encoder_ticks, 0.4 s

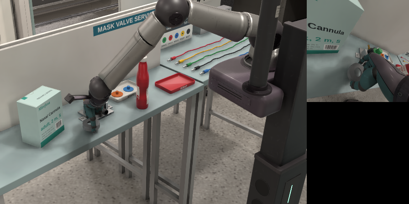R joints -72 73 -14 71 -39 39 114, 416 479 927, 0 0 -100, 97 -25 0, 38, tips 15 10 124, 14 82 125, 6 45 62, -10 43 56, -22 42 51. Torso joints 888. Base. Camera -785 1077 1784, 70 -51 -50, -58 -81 3
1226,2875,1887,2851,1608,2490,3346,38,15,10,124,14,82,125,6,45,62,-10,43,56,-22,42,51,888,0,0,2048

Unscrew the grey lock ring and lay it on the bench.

1233,2903,1899,2828,1594,2495,3367,23,16,29,122,17,61,122,6,45,62,-11,43,55,-22,42,51,888,0,0,2048
